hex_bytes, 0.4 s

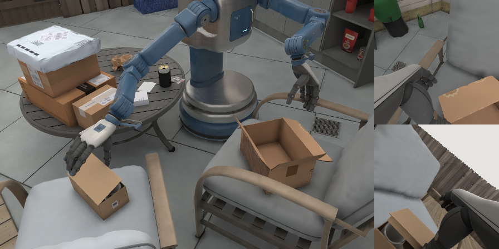R -430 919 887, -32 88 -35, -48 -47 -74, 136, tips 27 -14 176, 32 173 165, 6 154 177, -17 150 172, -41 151 144. L 505 888 1230, -32 82 -47, -86 -46 -23, 122, tips 21 5 176, 30 -138 178, 6 -138 178, -18 -139 173, -39 -138 151. Camera 1538, -3 63 78, 100 4 0

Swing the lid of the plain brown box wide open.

799A536326AC7CF80900084C7F17FF8008008008008008008008008008008008008007FF8008008008001A5800800800800800800800800800800800800800800800
